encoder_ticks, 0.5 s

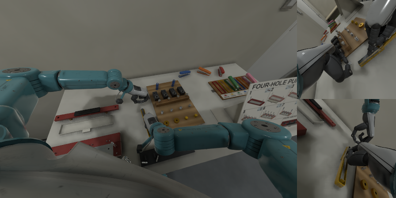R joints 70 9 -106 117 11 -79 84, 346 92 18, 11 8 -99, 81 57 13, 0, tips 27 81 90, 21 109 123, 6 43 75. L joints 72 58 -86 114 67 -42 4, 459 175 45, 0 0 -100, -58 82 0, 0, tips 17 -34 106, 19 -54 108, 7 -44 63. Torso joints 268. Base. Camera 153 24 533, 56 20 -80, 33 -94 0
2842,2149,843,3375,2170,1154,3000,0,27,81,90,21,109,123,6,43,75,2868,2709,1074,3342,2808,1569,2090,0,17,-34,106,19,-54,108,7,-44,63,268,0,0,2048

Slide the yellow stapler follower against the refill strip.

2840,2148,842,3369,2180,1155,2996,0,27,84,87,23,110,123,6,43,75,2837,2706,1072,3375,2757,1574,2144,0,18,-39,104,20,-50,106,7,-45,63,267,0,0,2048
